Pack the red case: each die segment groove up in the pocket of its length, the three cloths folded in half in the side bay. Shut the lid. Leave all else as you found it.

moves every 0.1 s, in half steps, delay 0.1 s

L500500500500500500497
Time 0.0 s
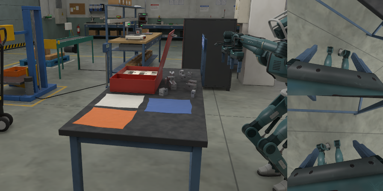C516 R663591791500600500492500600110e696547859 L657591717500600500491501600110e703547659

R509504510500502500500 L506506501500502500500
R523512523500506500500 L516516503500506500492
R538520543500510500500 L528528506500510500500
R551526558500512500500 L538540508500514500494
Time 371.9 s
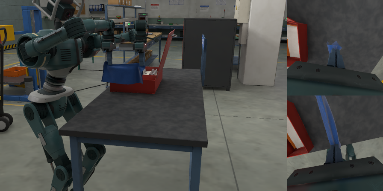C516 R451568648502600500480500402002e422514577 L497569638502600500480500402002e488532711

R495500502501500503500
hold
hold
L501500498
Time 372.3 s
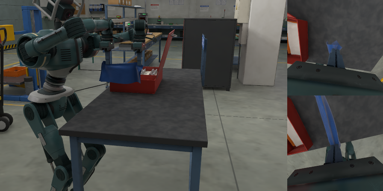C516 R449568648500600500480500402002e422514577 L495569639500600501480501402002e488531711

R498500499
hold
hold
hold
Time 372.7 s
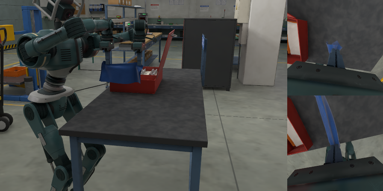C516 R449568648500600500480500402002e422514577 L495569639500600501480501402002e488531711

hold
hold
hold
hold
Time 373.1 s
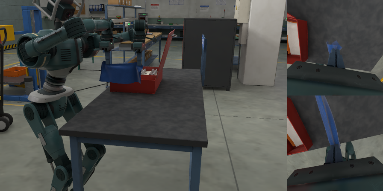C516 R449568648500600500480500402002e422514577 L495569639500600501480501402002e488531711

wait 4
B500501500
B499504500
B497509500
B495515500
B494520500
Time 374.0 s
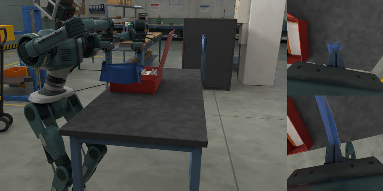C516 R449568649500600500480500402002e422514579 L495569640500600501480501402002e488531713

B493524500
B492527500
B491531500
B490533500
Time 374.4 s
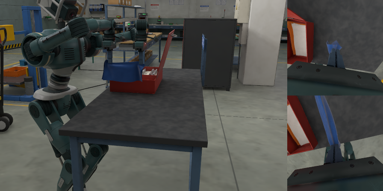C516 R451568659500600500480500402002e424514589 L497569650500600501480501402002e490531723

B489535501
B489537501
B489538500
B489538500
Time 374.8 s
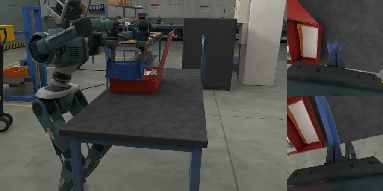C516 R454568675500600500480500402002e428514604 L500569666500600501481501402002e493531738

B489537500
B489535500
B490533500
B490531500
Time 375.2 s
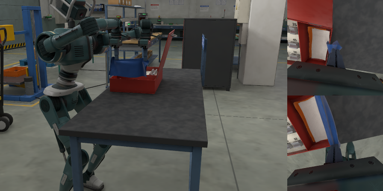C516 R458568691500600500480500402002e431514620 L504569682500600500481500402002e497531755

B492528500
B493524501
B494520501
B495515500
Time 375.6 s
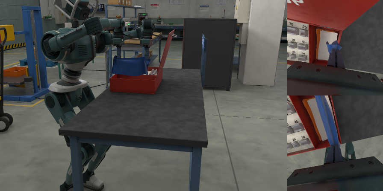C516 R461568704500600500480500402002e434514633 L506569695500600500481500402002e499531767

B497510500
B499505500
hold
hold
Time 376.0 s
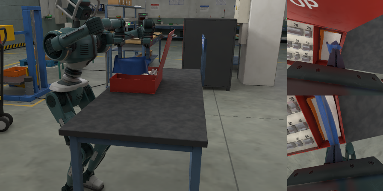C516 R462568709500600500481500402002e435514638 L507569700500600500481500402002e500531772

hold
hold
R500502500 L500502500
R500508500 L500508500
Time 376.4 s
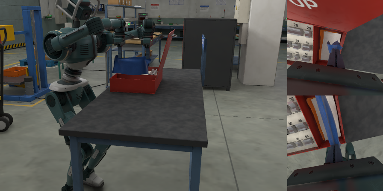C516 R462568709500600500481500402002e435514638 L507569699500600501481501402002e500531772

R501516498 L501516498
R499526497 L499524497
R499532497 L498532495
R499534497 L498534495500502500500
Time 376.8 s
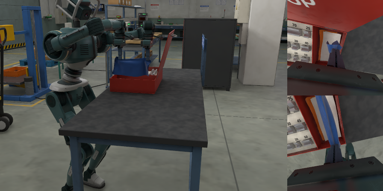C516 R462571708500600500481500402002e435516637 L507572699500600501481500402002e501532772

R500536496499502502500 L498536495
R499536493 L499536493
R497536492 L500534491
R498534490 L498534490
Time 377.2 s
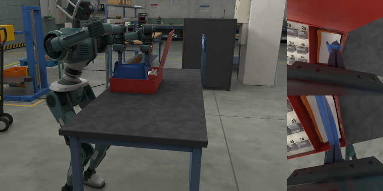C516 R462579707499600500480500402002e436519636 L507580698500600501480501402002e501536772

R498534490 L498534490
R497534492 L498534490
R499534493 L499534493
R500534500 L500534500
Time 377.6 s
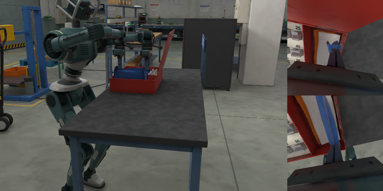C516 R461585706499600500480500402002e437523634 L506586696500600501480501402002e501540770

R500532509 L502532510
R503526519 L506526520
R506522527 L506522527e498502530
R507522529 L507518529
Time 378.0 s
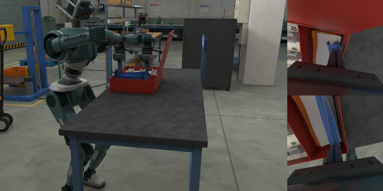C516 R461592707499600500480500402002e439526636 L507594698500600501480501402002e502543772

R507522529 L507518529
R505522528 L506522527
R505522528 L506522527
R506522527e509502528 L507522527
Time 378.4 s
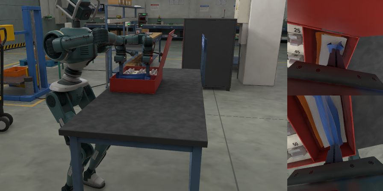C516 R463597713499600500480500402002e441529642 L508598704500600500480500402002e501544778

R506524527e508504526 L506524527
R505524524e509512524 L506526525
R505526524 L506526525
R505526524 L505526524
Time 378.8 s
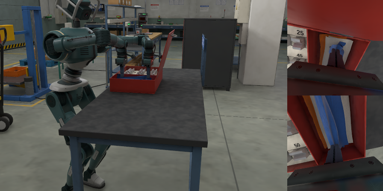C516 R464602719499600500480500402002e444531648 L509603709500600500480500402002e500546784

R505528524 L505526524
R504528521 L505526522
R504528521 L505528522
R504528521 L506528520
